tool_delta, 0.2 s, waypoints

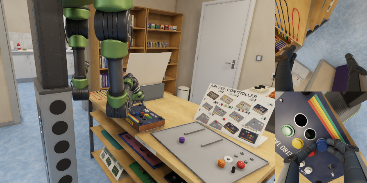R 17 489 1108, -1 100 -5, -100 -1 -2, 25, tips 0 -21 145, 12 22 146, -12 21 146. L -484 425 1406, -17 83 53, -50 39 -78, 126, tips 0 75 145, 12 -74 147, -12 -74 147. Base. Camera 1366, 1 29 96, 100 -4 0

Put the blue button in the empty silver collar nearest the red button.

R500500500500500500486t500505499i500496499m500496499 L500500500 B500500500
